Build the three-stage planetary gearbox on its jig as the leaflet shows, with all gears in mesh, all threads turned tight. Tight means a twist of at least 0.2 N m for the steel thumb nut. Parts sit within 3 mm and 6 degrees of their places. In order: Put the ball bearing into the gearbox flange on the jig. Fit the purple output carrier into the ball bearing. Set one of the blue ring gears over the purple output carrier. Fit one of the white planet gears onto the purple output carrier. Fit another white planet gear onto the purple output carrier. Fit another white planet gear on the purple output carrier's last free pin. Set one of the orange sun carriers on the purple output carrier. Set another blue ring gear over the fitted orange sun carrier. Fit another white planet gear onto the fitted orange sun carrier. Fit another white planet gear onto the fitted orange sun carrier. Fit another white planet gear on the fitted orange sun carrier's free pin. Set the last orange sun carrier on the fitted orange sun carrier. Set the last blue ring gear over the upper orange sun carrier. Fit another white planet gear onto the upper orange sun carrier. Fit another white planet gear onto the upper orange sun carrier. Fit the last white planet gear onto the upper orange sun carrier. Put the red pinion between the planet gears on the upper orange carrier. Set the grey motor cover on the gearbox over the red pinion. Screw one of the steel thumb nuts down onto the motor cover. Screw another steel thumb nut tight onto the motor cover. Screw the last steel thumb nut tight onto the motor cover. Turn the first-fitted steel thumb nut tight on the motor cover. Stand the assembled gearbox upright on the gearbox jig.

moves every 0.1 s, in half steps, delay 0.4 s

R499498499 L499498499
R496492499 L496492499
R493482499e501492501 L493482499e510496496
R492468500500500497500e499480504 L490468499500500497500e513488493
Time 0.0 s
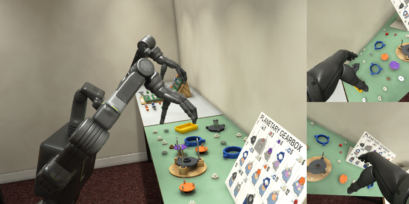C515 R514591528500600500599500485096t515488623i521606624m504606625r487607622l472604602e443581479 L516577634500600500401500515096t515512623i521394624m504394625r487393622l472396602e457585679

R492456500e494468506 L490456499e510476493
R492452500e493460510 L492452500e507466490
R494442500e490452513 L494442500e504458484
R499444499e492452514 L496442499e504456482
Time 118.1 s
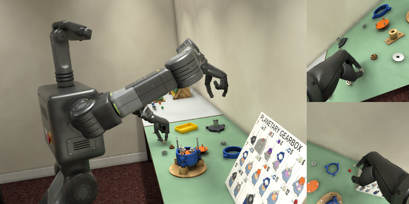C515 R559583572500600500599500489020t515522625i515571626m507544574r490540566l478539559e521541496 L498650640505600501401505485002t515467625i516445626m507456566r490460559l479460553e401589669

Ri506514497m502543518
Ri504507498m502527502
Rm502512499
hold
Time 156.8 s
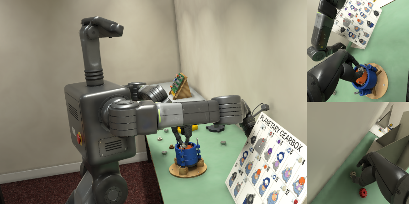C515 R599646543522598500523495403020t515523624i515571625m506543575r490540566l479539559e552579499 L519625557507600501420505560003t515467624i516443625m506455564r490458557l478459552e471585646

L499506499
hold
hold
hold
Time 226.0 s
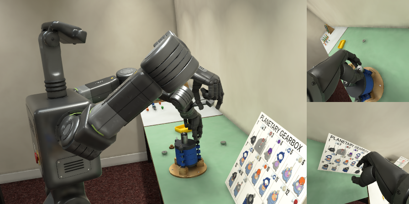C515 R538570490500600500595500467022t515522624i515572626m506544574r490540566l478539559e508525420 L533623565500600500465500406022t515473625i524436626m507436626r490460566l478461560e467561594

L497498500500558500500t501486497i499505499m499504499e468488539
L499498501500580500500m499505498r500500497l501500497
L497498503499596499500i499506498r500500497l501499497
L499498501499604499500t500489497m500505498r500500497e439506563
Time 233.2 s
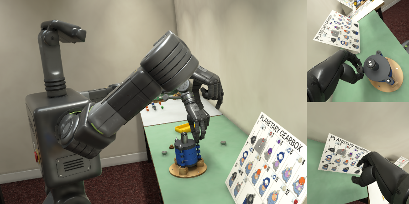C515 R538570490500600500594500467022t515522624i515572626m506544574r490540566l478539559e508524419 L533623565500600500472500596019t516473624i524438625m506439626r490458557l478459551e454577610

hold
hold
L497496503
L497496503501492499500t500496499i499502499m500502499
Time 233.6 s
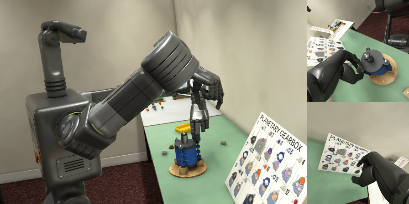C515 R538570490500600500595500467022t515522624i515572626m506544574r490540566l478539559e508524419 L533623564500600500520500598019t516473624i524438626m506439626r490457556l478458551e465576597

L497496503501476499500t501500500i500501500m500501500
L497498503500450500500t500501500i500499500m500499500
L497498503500420500500t500502500i500498500m500499500e439502569
L497498503500400500500t500502500i500497500m500498499
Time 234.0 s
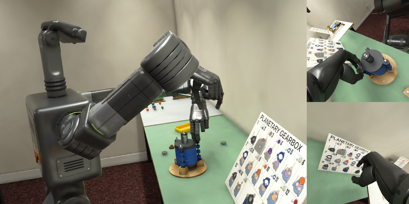C515 R538570490500600500595500467022t515522624i515572626m506544574r490540566l478539559e508524420 L533623564500600500520500598019t515473624i524438626m506439626r490457556l478458551e466576596

L497498503499394499500t500502500e428480569
L497498500499398499500t500501500m500499499e440462554
L499496499499408499500t500499500
L499498499499418499500t500498500
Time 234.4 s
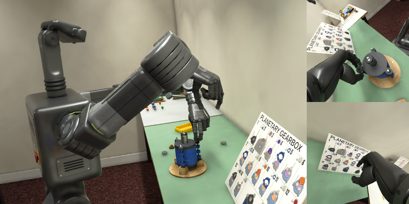C515 R538570490500600500595500467022t515522624i515572626m506544574r490540566l478539559e508524420 L533623565499600501480499598024t515475624i524436626m507436626r490457556l478458551e459577605

L499498499499422499500e487452507
L497498497499424499500i500498500m500498500r500501502l500501501e496444499
L497496500499424499500m500497500r500503503l501502503
L497498500500420500500r501503504l501502506
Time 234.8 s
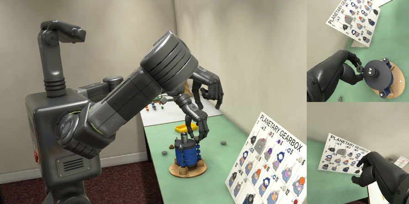C515 R538570490500600500595500467022t515522624i515572626m506544574r490540566l478539559e508524419 L533623565499600501423499564026t515476624i524434626m507435625r490457556l478458551e447570616

L499498499500412500500r500501506l500501504e533480471
L499498499500404500500l500500502
L499498499500396500500t501501501l500500502
L497498497500390500500r500500502e565494435
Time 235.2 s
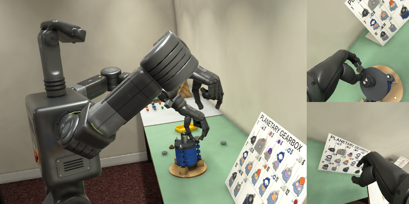C515 R538570490500600500595500467022t515522624i515572626m506544574r490540566l478539559e508524420 L533623565500600500401500516026t515474624i524433626m507433625r490459558l478460553e446561616

L497498497500388500500
L499498499501394501500t501500500l501500501
L497498500501404501500e554512430
L496498502501426501500
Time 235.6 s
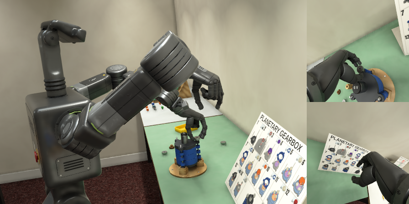C515 R538570490500600500595500467022t515522624i515572626m506544574r490540566l478539559e508524420 L533623565500600500413500450027t515475624i524432626m507432625r490459564l478460557e454558609

L494498500500460500500
Lt500499500
hold
L497498500
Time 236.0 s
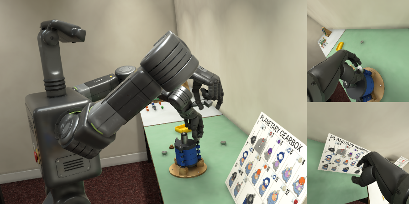C515 R538570490500600500594500467022t515522624i515572626m506544574r490540566l478539559e508524420 L533623565500600500466500406028t515475625i524432626m507432625r490460565l479460558e466559595

Lt500499500i499504500m500502500r500500501l500501501
L499498499500502500500i499507500m500505500
L497498500500504500500r500500501
L499498501500508500500i500507500m500505500
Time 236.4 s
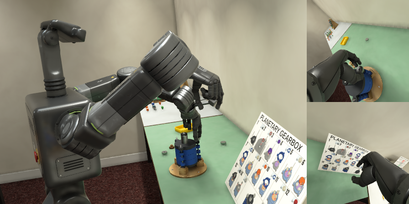C515 R538570490500600500595500467022t515522624i515572626m506544574r490540566l478539559e508524420 L533623565500600500476500403028t515475625i524432626m507432625r490460565l479460558e468560592

L497498503500510500500i500502499m500505500
L497498500500516500500m500505500
L497498500500522500500t500494498i500505498m500501499
L497498500500542500500t500489497i499507498m499502498r500500498l501499498
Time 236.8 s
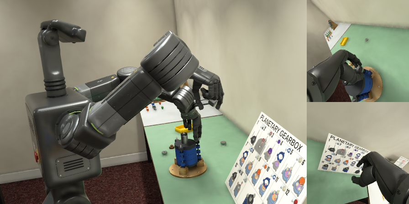C515 R538570490500600500595500467022t515522624i515572626m506544574r490540566l478539559e508524420 L533623565500600500474500403023t515475625i524437626m507436625r490460566l478461559e468560592

L497498500500566500500r500500497e467484543
L497498500499588499500t500491498i499507498l501499497
L497498500497600500500m500503499r500500497
L497498500497606500500t500490498i499508498m500504499r500500497l500500498e438506568
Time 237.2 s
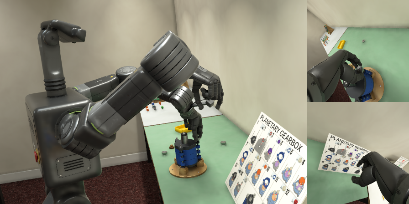C515 R538570490500600500595500467022t515522624i515572626m506544574r490540566l478539559e508524420 L533623565500600500462500408020t516474624i524439626m507438625r490460566l478461559e467560594

L497498500500608500500t500489498l500500498
L496496502499602499500t500488497i498509498m500505498r500500497l500500498e446504548
L496496502499594499500l500499498e457494533
L497498500499586499500r500499497l500499498
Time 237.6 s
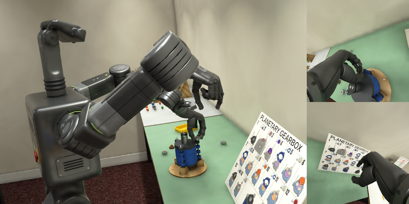C515 R538570490500600500595500467022t515522624i515572626m506544574r490540566l478539559e508524419 L533623565499600500415499447019t516473624i525439626m506438625r490460562l479460556e458558605

L497498500499578499500l500499498
L499498501499574499500
L499498501500576500500i498509497r500499498l500499498e502558504
L497498500500582500500e514586494
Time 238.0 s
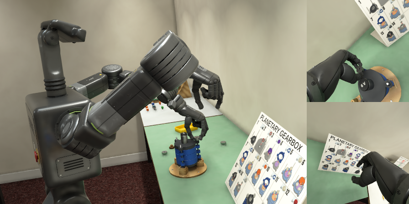C515 R538570490500600500594500467022t515522624i515572626m506544574r490540566l478539559e508524419 L533623565500600500401500513019t516472624i525439626m506439625r490460559l478460554e448558614

L497498500499588501500e531590477
L496498502499596501500r499498499
L496498502500602500500t501492499i498508498m500503499
L496498502501598499500t501491498i498508497
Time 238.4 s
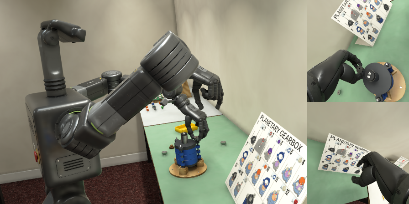C515 R538570490500600500594500467022t515522624i515572626m506544574r490540566l478539559e508524419 L533623564500600501422500562019t515473624i524439626m506439625r490459557l478458551e446565616

L497498500500584500500t501490498i498509497m500504498
L496498502500552500500t500492498i499508497m500503498
hold
L497496503501504499500
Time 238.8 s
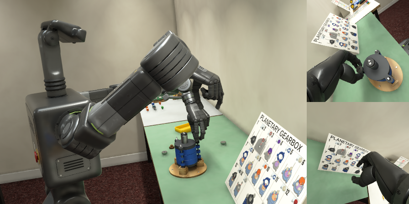C515 R538570490500600500594500467022t515522624i515572626m506544574r490540566l478539559e508524419 L533623564500600500476500597019t515473624i524439626m506438625r490457556l478458551e455578609

Lr500500501
hold
L497498500500492500500t500495499i499504499m500502499r501500500
L497498500500476500500t500501500i500501500m500501500r500500499e481496523
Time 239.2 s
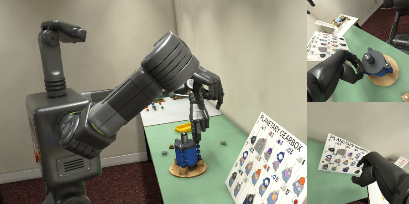C515 R538570490500600500595500467022t515522624i515572626m506544574r490540566l478539559e508524419 L533623564500600499507501600019t515473625i524439626m506438625r490457556l478458551e463578600

L497498503500450500500i500499500m500499500
L499498504500416500500t500501500i500498500m500498500
L497498503500400500500t501502500i500497500m500497500e429490568
L499496501499400499500t500503500i500498500m500497500e436466558
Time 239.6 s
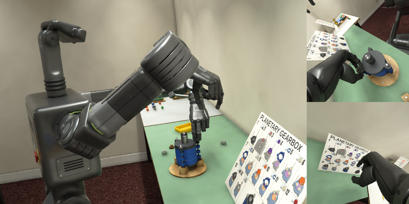C515 R538570490500600500595500467022t515522624i515572626m506544574r490540566l478539559e508524419 L533623564500600500504500600020t515473625i525439626m506438625r490457556l478458551e463578600

L497496500499408499500t500502500i499498500m500497500
L499498499499414499500t500501500i499498499
L497498497499418499500t500499500m500499500e483452512
L499498499499422499500r500500501e497448500
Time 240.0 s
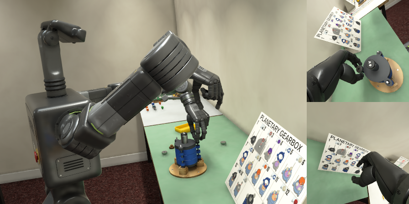C515 R538570490500600500595500467022t515522624i515572626m506544574r490540566l478539559e508524419 L533623565499600501450499586025t515475625i525436626m506435625r490457556l478458551e453577611

L497498500500422500500i500497500r500503503l500500503
L497498500499418501500t500499500i500498500r500502506l500501503
L499496499500414500500t500499500r500501504l501502506
L499498499500402500500r500500503l500501503e546486461
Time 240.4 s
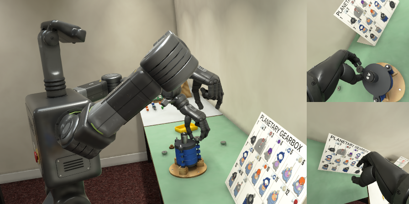C515 R538570490500600500595500467022t515522624i515572626m506544574r490540566l478539559e508524419 L533623565500600500410500544028t515476625i524434625m506433625r490457556l478458551e446568617

L499500499500390500500r500500502
L499498499500384500500r500500502l500500502e569490431
L499498499500386500500r500500502
L497498500501394501500r500500502
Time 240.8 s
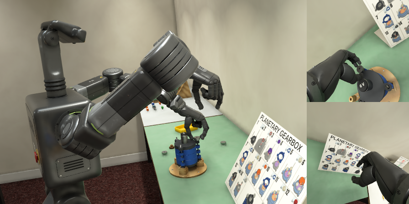C515 R538570490500600500595500467022t515522624i515572626m506544574r490540566l478539559e508524420 L533623565500600500401500488027t514474624i524432625m506433625r490459561l478460555e448562615

L494500500501412501500
L496498502501448501500l501501501
hold
hold
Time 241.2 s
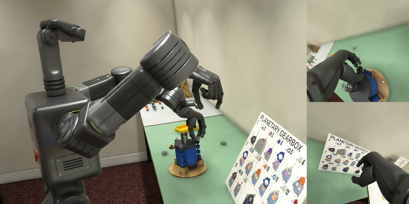C515 R538570490500600500594500467022t515522624i515572626m506544574r490540566l478539559e508524420 L533623565501600499438500422028t515475625i524432625m506433625r490459563l478460557e460560603

hold
Lt500498500i500501500r500501502l500500501
Li500505500m500504500
L497500500500504500500t500499500
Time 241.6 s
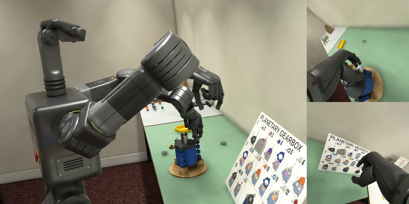C515 R538570490500600500594500467022t515522624i515572626m506544574r490540566l478539559e508524420 L533623565500600500465500406028t515475625i524432625m506433625r490459564l479461558e467562595

L497498500500506500500i500505500m500505500e499490501
L499498501500510500500i500505500m500505500e497490503
L499496501500516500500i500505500m500505500
L497496500500524500500i499506500m501500500
L497498500499546499500t500495499i499502499m500501499
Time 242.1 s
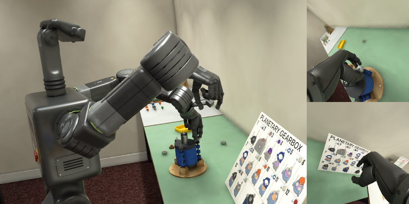C515 R538570490500600500595500467022t515522624i515572626m506544574r490540566l478539559e508524419 L533623565500600500464500407024t515474625i524435625m506436625r490460566l478461559e467562595

L497498500499568499500t500490498i499503499m500502499r500499498l501500499
L497498500500588500500t501487497i499505498m499506498r500500497l501500497e449492559
L497498500500600500500t500489497m500505498
L497498500500606500500i499506498m500505498r500500497l501500497
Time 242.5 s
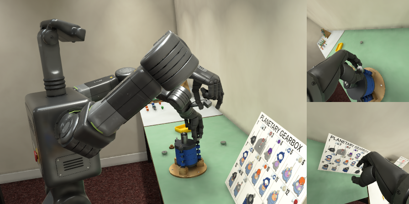C515 R538570490500600500595500467022t515522624i515572626m506544574r490540566l478539559e508524420 L533623565500600500454500411021t515475625i524439626m506439626r490460566l478461559e465561597

L497498500499606499500t500489497i499507497r500500497l501500497
L497498500499596499500t499489497m500506497e457500536
L496498502499588499500r500500497l500500498
L496496502499582499500l500500498
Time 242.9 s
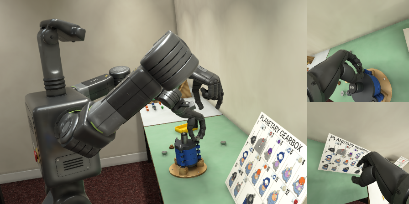C515 R538570490500600500595500467022t515522624i515572626m506544574r490540566l478539559e508523419 L533623565500600501414500449019t516473624i524438626m506439625r490460564l479461557e456560607

L497496500497578500500
L499498501497576500500m499506498r500499498l500499498
L499496501500580500500e511566494
L497496500500586500500e525588480
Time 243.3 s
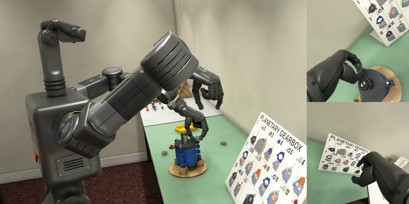C515 R538570490500600500595500467022t515522624i515572626m506544574r490540566l478539559e508524419 L533624565500600501401500515019t516472624i524438625m507439625r490460560l479461554e447561615

L497498500500594500500r500499499l500499499
L496498502500602500500t499491498i499506498m500505498
L497498500499602499500t499492499i499506499l500499499
L497498500499594499500t499493499m500504499r499499499
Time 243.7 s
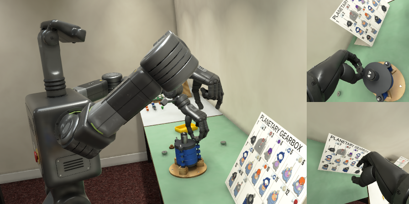C515 R538570490500600500595500467022t515522624i515572626m506544574r490540566l478539559e508524419 L533623565500600500424500564019t516472624i524438625m506439625r490460558l479460552e447569616

L496496502500574500500
L496496502501542499500t499491498m500505498r499499499
Lt499492498i499505498m500505498r500499499
Lr500499500
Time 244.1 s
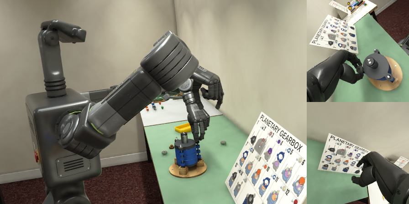C515 R538570490500600500594500467022t515522624i515572626m506544574r490540566l478539559e508524419 L533624565500600500472500596019t515472624i524438625m506439625r490459557l478459551e457579607

hold
Lt500493498m500504498
L499498501500488500500t500497499i500502499m500502499
L499498501500470500500t500501500i500499500m500499500e479498527
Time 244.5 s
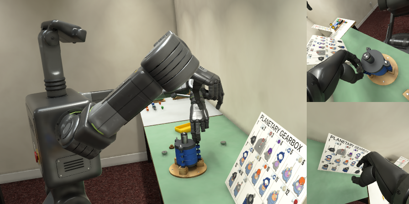C515 R538570490500600500595500467022t515522624i515572626m506544574r490540566l478539559e508524420 L533623564500600499515501599019t515473625i524439626m506439625r490458556l478459551e464578598

L497498503500438500500t500501500
L497498503500406500500t500502500i500498500m500498500
L496498502500396500500t500502500i500498500m500498500e427486574
L497498500499398499500t500503500i500497500m500497500
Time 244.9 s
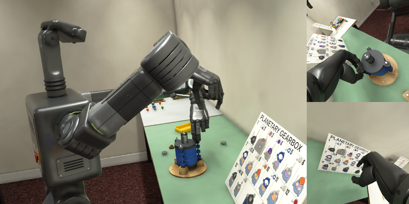C515 R538570490500600500595500467022t515522624i515572626m506544574r490540566l478539559e508524419 L533624564500600500510500600020t515473624i524438625m506438625r490457556l478459551e464579598

L497496500499406499500t500501500i499497500m500497500e451458542
L499498499499412499500m500498500
L499496499499418499500t500499500i500498500m500498500r500500503l500500503
L497498497497420500500i500499500r500502506l500501503e494452503
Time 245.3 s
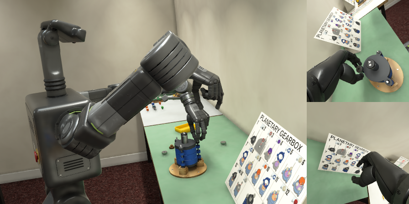C515 R538570490500600500595500467022t515522624i515572626m506544574r490540566l478539559e508524419 L533624565500600501451499587025t515475624i525435626m506435626r490457556l478459551e453578611

L497498500499420501500t500499500r500501504l501502506
L499498501500418500500r500503504l500501503
L500498500500410500500t500499500r500502503
L499498499500398500500t501499500r500501503l500500502e550490459
